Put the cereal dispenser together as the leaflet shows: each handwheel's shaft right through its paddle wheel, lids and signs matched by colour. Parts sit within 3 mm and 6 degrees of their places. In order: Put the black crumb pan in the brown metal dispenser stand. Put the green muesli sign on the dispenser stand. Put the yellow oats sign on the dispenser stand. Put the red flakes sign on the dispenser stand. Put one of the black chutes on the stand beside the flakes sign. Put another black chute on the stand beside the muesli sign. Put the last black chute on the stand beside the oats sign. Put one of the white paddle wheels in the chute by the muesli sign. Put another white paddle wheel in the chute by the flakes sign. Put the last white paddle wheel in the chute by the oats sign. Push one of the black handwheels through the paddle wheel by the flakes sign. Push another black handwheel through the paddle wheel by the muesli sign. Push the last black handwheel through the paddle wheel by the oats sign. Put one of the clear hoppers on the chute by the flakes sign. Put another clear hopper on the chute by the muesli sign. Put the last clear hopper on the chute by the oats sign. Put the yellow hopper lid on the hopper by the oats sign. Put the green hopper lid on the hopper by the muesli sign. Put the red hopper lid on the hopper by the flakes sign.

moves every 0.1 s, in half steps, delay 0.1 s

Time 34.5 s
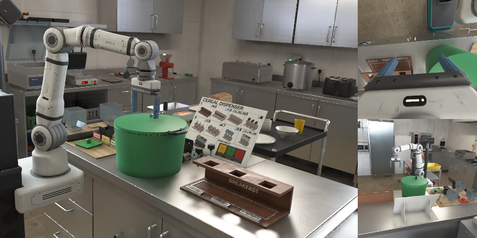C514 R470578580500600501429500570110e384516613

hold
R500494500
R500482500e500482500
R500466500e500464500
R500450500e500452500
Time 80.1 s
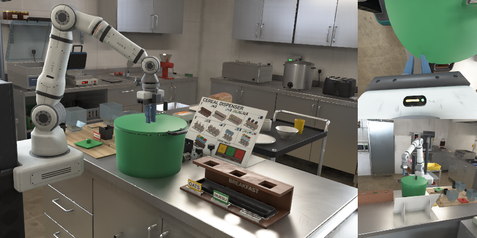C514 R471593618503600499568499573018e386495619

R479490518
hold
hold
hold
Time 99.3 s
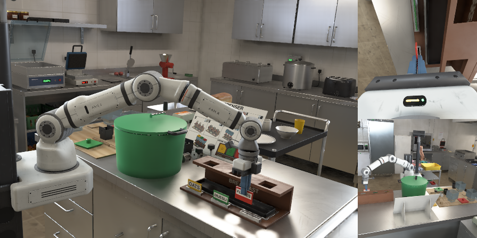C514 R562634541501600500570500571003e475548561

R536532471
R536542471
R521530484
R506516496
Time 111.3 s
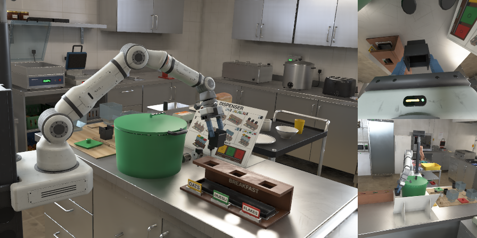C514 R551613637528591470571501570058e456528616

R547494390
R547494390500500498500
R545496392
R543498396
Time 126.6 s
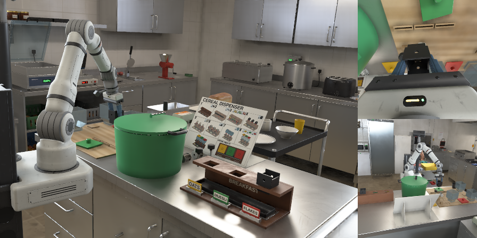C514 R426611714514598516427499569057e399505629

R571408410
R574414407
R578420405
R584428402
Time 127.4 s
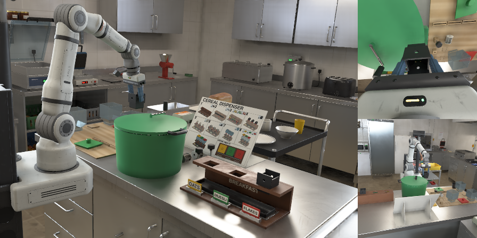C514 R456584677513598515428499570057e399495597

R552486449
R550490452500502498500
R559492443
R578492425
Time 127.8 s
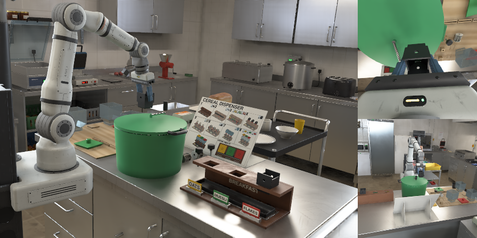C514 R465582668514598516429499570057e399494594

R593494410500500498500
R604500401
R604504401
R596508407498502498500
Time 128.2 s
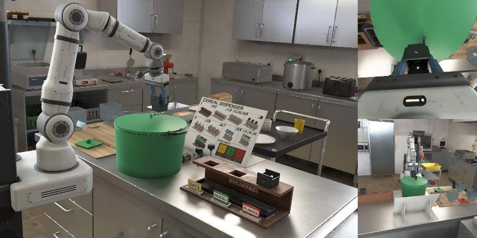C514 R486581648515598516429499570057e404495592

R586510420
R565510438
R552510453
R550512454
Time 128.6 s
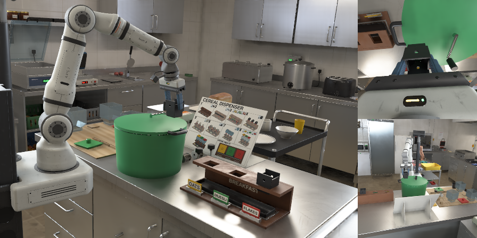C514 R501583635515598516429500571057e411496592

R560516445
R578524427
R593532414
R600540405
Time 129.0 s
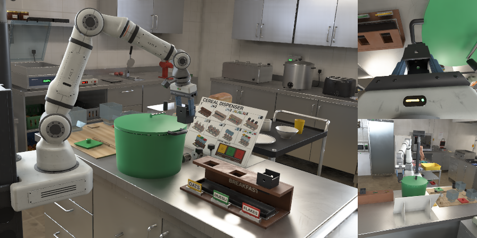C514 R515587621515598516429500571057e422499591

R600546403
R598552403
R596554405
R594558408500500500500
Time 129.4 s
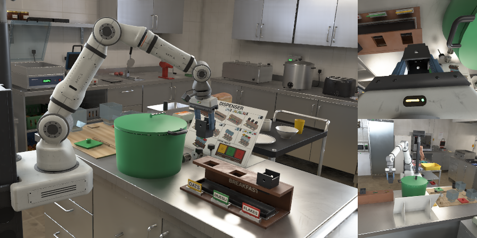C514 R535597602515598516429500570057e440508586

R594560408
R593560410
R583554419
R552534449
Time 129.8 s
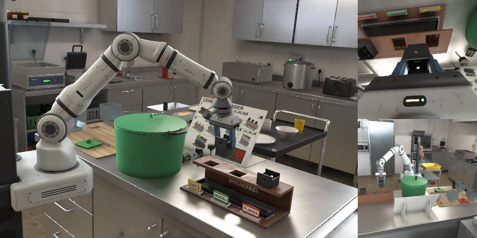C514 R553609584515598516429499570057e457521579

R520512480
hold
hold
hold
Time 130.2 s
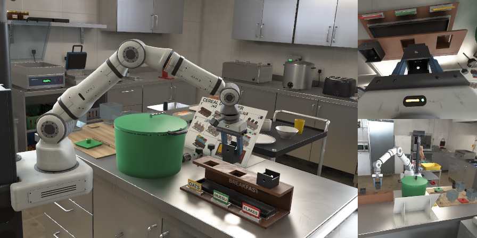C514 R555610582516598516429500570057e459523578

hold
hold
R500500502
hold
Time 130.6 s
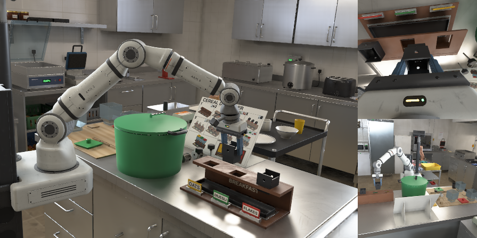C514 R555610582515598516429500570057e459523578

R500500502
hold
hold
hold
R519514482
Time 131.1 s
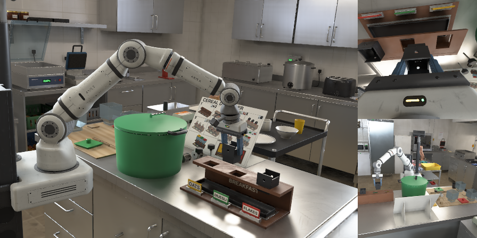C514 R556610582515598516429500570057e459523578

R533528467
R533536465
R520528478
R505516494
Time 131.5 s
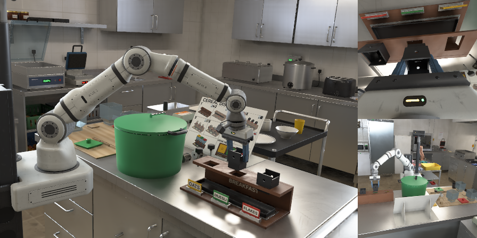C514 R561616577515598516429499570057e465529575

R502510498
hold
hold
hold
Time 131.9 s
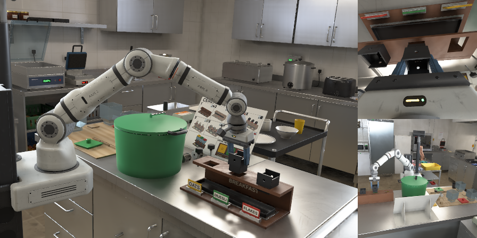C514 R561618576515598516429500570057e465530575

hold
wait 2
R498506502
R500512502500498500500
R500514502
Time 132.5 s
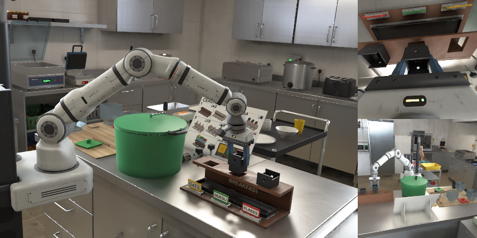C514 R561619577515598516429500570057e466530575

R500514500
R498520498
R498526498
R500528500
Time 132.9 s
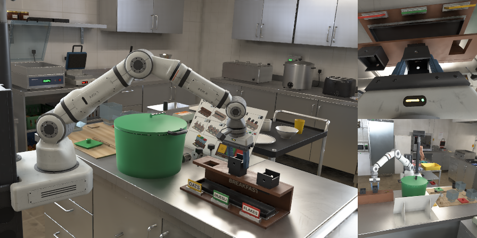C514 R561623576516598516428500570057e467532575

R500524502
R500516500
R498510500
R500506500
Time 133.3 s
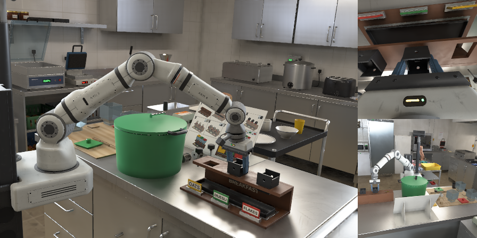C514 R562627577515598516429500570057e468533575

hold
hold
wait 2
R500502500500500500514
R500502500500500500511
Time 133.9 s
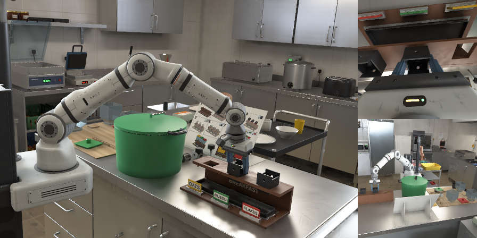C514 R562627577515598516428500570057e468533575

hold
hold
hold
hold
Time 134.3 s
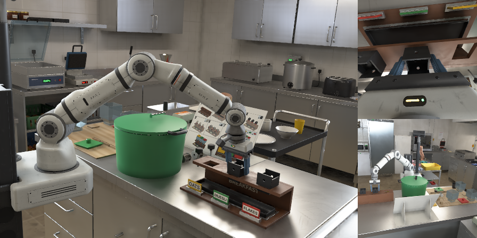C514 R562627577515598516428500570068e468533575

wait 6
R496472494
R489446491
R480430496
R465434509500502500500
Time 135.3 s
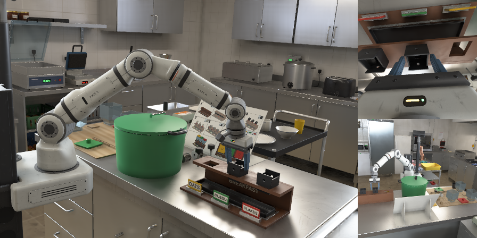C514 R560619576516597516428500570068e464529575

R441438535500504500500
R417438559500506500500
R398442577498506498500
R393448581498506498500
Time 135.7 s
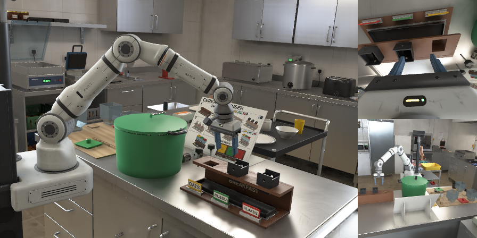C514 R545607586517597515431501572068e450514580

R393454583500506500500
R393456583500506500500
R391458584500506500500
R391460586500506500500
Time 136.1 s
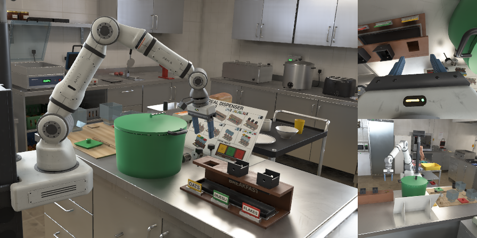C514 R523598602519597513434502575068e429502586

R389464586500506500500
R389470588500506502506
R387476590500506502500
R389480590500508502500
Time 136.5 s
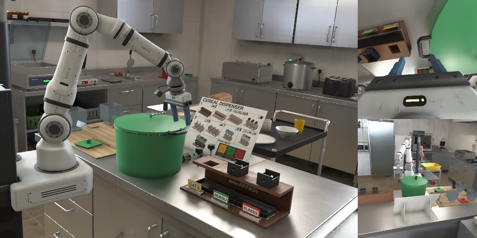C514 R501592620519597512438503578071e410496588

R393486585500508502500
R399490581500506502500
R413496568500504502500
R430500554500504502500
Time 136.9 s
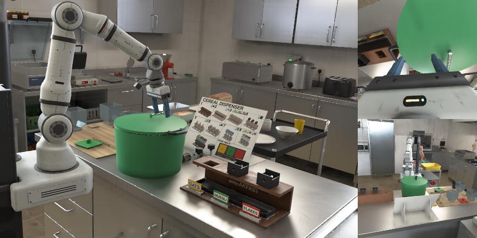C514 R481590635520597510441503581074e397494587

R446502545
R449502542502504502500
R434504554502504500500
R412508570500506500500
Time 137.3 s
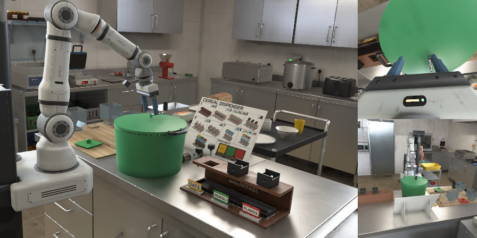C514 R469591644520598510444503583074e393493586

R395512583500506502500
R389514590500508502500
R387518590502508502500
R385522590502506502500
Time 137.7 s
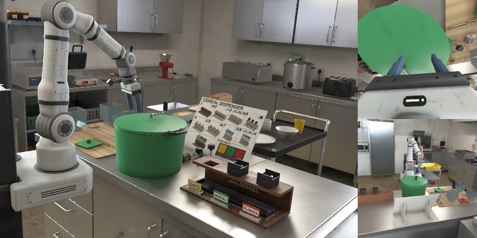C514 R448593661520598509449503586074e392493588

R387526590502506502500
R387528590500506502500
R389532590502506502500
R389534590502506502500
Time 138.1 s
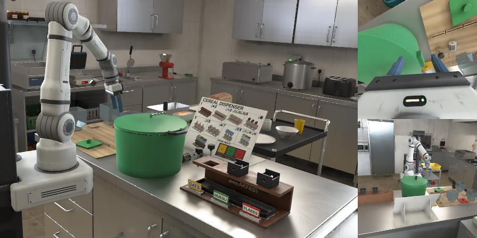C514 R426599679520598508452503588074e392494598

R389536588502508504500
R389536590502508504500
R389536590502506502500
R389536590502506502500
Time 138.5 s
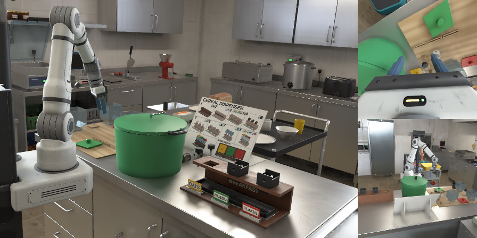C514 R404606696520598508457502590074e389498614

R389536590500508502500
R389538588500508502500
R389538588502506502500
R389538588502506502500
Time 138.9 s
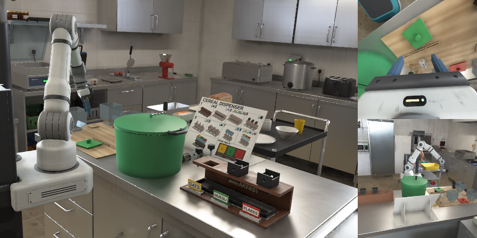C514 R383613714520598507462502592074e381507632

R389538590502508502500
R389540590502508500500
R389540590502506500500
R391538588502506502500
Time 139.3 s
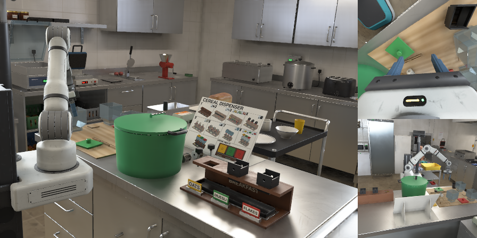C514 R361620731521598506466501594074e370520648

R395538585502506502500
R404534578502506502500
R438524549
R474510522
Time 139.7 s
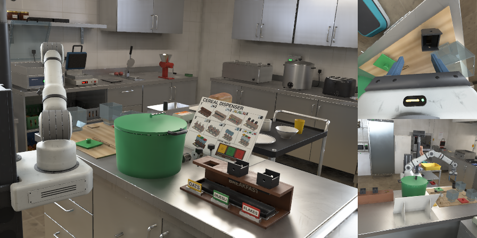C514 R343626745520598506470501595074e361534658

hold
hold
hold
R502500500
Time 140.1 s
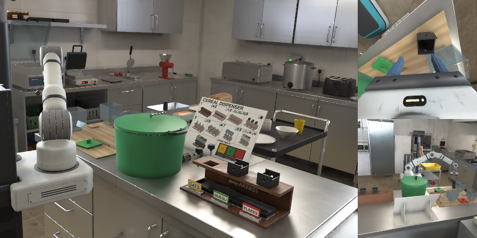C514 R342627746520598506470500595074e359538660

R498500502
R479508518500502500500
R461520531500504500500
R461526531
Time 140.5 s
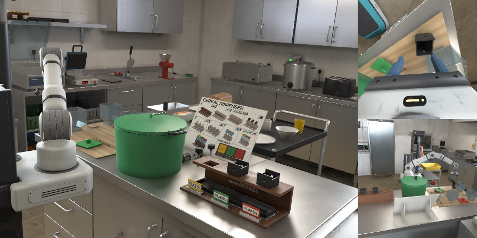C514 R338628749520598506471500596074e357543663

R476522520
R493514509
R500510504
hold
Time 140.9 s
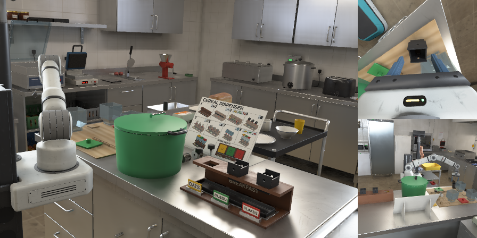C514 R335632752520598506471500596074e355548666

hold
hold
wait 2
R504520500
R508540501500502500500
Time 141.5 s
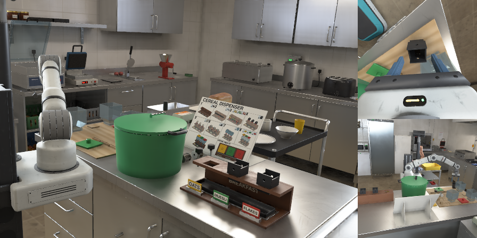C514 R335632752520598506471500596074e355548666

R510552503
R510548503
R508540501
R508536499
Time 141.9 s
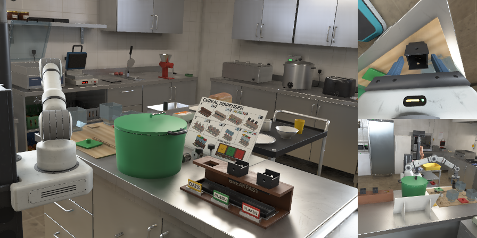C514 R338642753520598506472500596074e356553668

R504522502
R502508500
R500498500
R500500500500500500460
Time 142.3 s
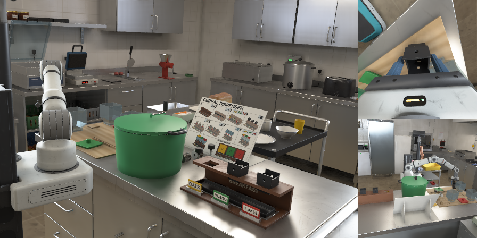C514 R338645753520598506472500596074e356554668

R500500500500500500460
R500500500500500500460
R500498500500500500460
R500498500500500500490
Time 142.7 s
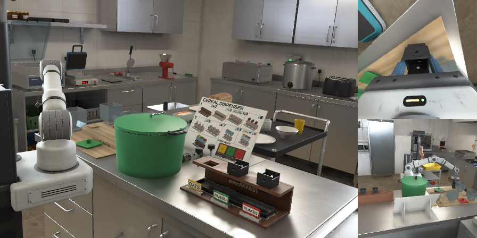C514 R338646753520598506472500596057e356554668

R500500500500500500490
R500500500500500500490
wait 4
R502486496
R505472492
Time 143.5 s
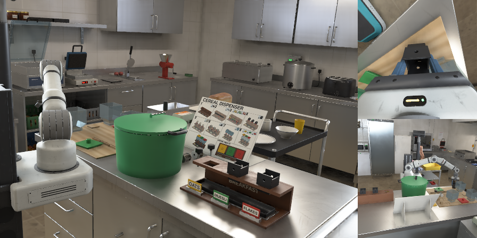C514 R338645753520598506472500596057e356554668

R514462479500496500500
R525464462498494500500
R545456442498492500500
R564448424498492500500
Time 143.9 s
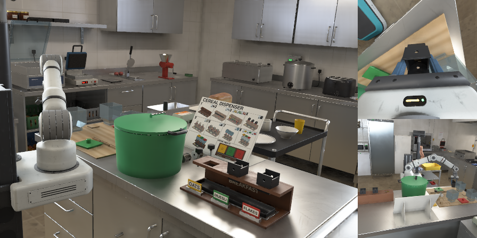C514 R342639747520598506470500595057e359542663

R581440413498490500500
R590438408498490500500
R597438409498490500500
R599440409498490500500
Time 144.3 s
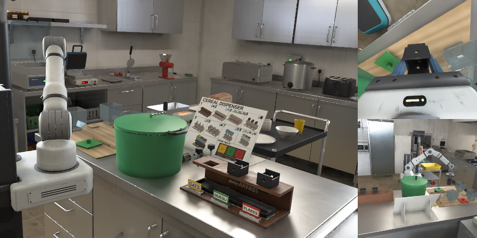C514 R358627730519598507463500593057e370520648

R601440411500490500500
R601440413500490500500
R601438413500490498500
R601440413500490498500
